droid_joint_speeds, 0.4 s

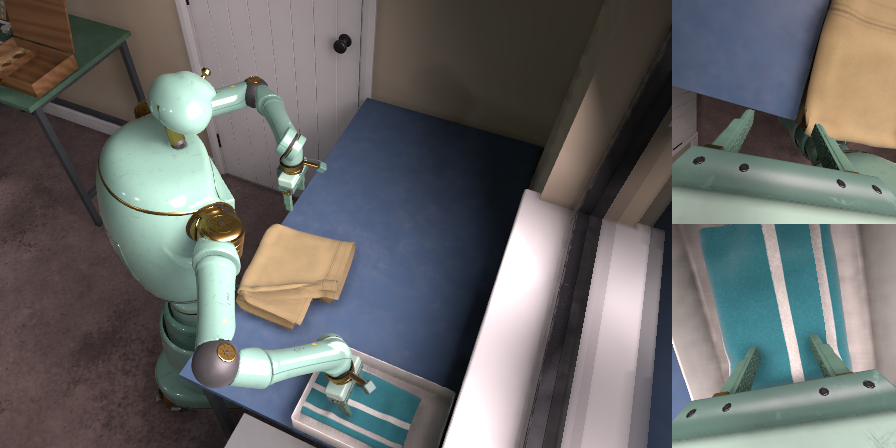R joints 86 118 -112 117 -133 57 -130, 229 -601 28, 16 -22 -96, -81 -59 0, 70. L joints 92 11 -86 111 123 -116 88, 367 -19 150, 0 -1 -100, -76 -65 0, 81. Torso joints 294. Base. Camera -61 -1022 1338, 31 55 -77, 87 -49 0

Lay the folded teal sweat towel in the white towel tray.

[-0.02, 0.04, -0.01, 0.07, -0.06, 0.00, 0.06, 0.37, 0.00, 0.00, 0.00, 0.00, 0.00, 0.00, 0.00, 0.27, 0.000, 0.000, 0.000, 0.000]
